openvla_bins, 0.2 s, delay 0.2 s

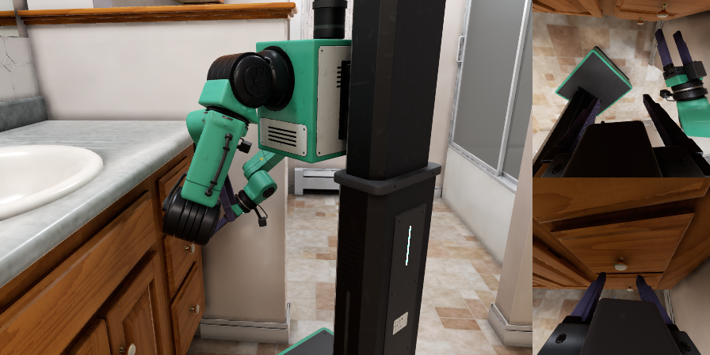R -176 176 1201, -73 67 12, 12 -5 99, 56. L -89 78 1008, 25 89 38, -3 -38 92, 80. Camera 638, -2 -95 -30

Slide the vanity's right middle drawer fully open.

112 141 131 128 128 126 166 128 128 128 128 128 128 255
